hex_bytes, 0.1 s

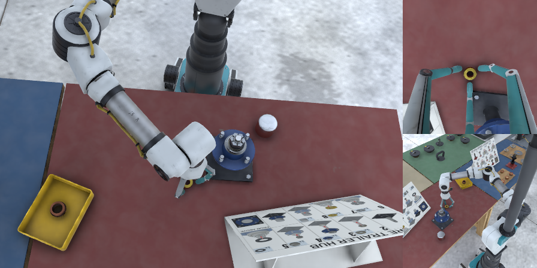R 57 1103 343, 0 100 0, 42 0 91, 48, tips 0 -30 200, 26 15 199, -27 15 199. Base. Camera 1116, 8 91 41, 100 -9 0

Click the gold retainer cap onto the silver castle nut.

80180380A800800800D9D80082E8007DE7EB8008227EB800800800800
